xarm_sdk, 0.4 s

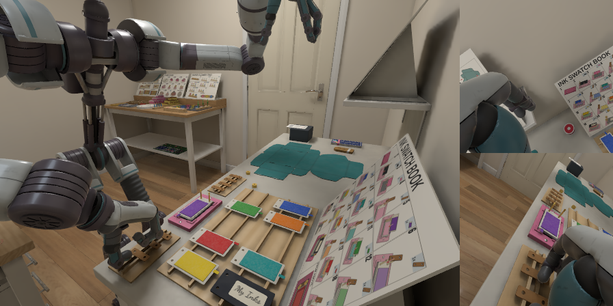R 513 -241 24, -1 1 -100, 3 100 1, 19, tips 24 29 133, 26 83 135, 8 54 93. L 660 240 496, 0 0 -100, -100 0 0, 119, tips 22 14 152, 30 -130 154, 6 -130 154. Base. Camera 906 -455 412, -51 78 -36, 84 54 -2
right.set_servo_cartesian([513.0, -241.3, 23.7, 179.5, -0.3, 178.1])
right.set_gripper_position(136)
right.move_thumb(24.2, 29.2, 133.4)
right.move_index(25.5, 83.2, 135.2)
right.move_middle(8.5, 53.9, 92.7)
left.set_servo_cartesian([659.7, 239.8, 495.6, 179.9, -0.1, -90.0])
left.set_gripper_position(850)
left.move_thumb(21.5, 13.6, 151.9)
left.move_index(29.9, -129.7, 153.6)
left.move_middle(5.8, -130.2, 154.5)
base.move(0.0, 0.0, 0.0)

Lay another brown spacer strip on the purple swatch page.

right.set_servo_cartesian([513.0, -241.0, 16.5, 179.5, -0.3, 178.0])
right.set_gripper_position(73)
right.move_thumb(24.2, 35.0, 133.4)
right.move_index(26.6, 75.1, 135.3)
right.move_middle(8.5, 54.0, 92.2)
left.set_servo_cartesian([659.8, 239.6, 495.7, 179.9, -0.1, -90.0])
base.move(0.1, 0.1, 0.0)
